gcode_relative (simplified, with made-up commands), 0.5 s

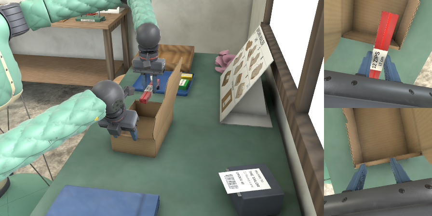R 733 -128 79, 1 45 -89, 100 -1 0, 54. L 737 131 115, 0 0 -100, -100 1 0, 27. Base. Camera 1055 -878 650, -22 83 -51, 97 25 -1

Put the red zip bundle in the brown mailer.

T2 G91 G1 X-11.1 Y-99.0 Z-1.6 A0.1 B0.1 C-0.5 S24.1
